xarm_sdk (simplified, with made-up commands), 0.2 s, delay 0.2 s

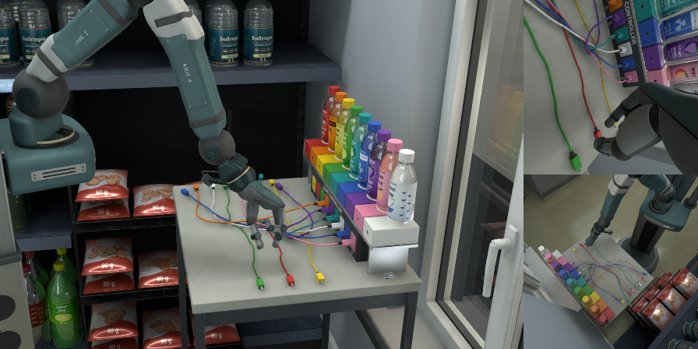R 436 -329 76, -16 -44 -89, 99 -6 -14, 10, tips 16 29 124, 15 65 125, 7 43 74. Base. Camera -174 -1384 752, 45 80 -39, 87 -48 1
arm.set_servo_cartesian([435.9, -329.1, 75.8, -170.8, 26.2, 90.3])
arm.set_gripper_position(91)
arm.move_thumb(15.7, 28.8, 124.3)
arm.move_index(15.1, 64.8, 125.3)
arm.move_middle(6.7, 43.3, 73.9)
base.move(0.0, 0.0, 0.0)

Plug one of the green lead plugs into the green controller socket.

arm.set_servo_cartesian([402.6, -357.7, 53.7, -176.6, 23.7, 75.9])
arm.set_gripper_position(84)
arm.move_thumb(16.1, 29.2, 124.2)
arm.move_index(15.0, 65.1, 125.1)
arm.move_middle(6.6, 42.8, 73.7)
base.move(0.1, 0.0, 0.0)
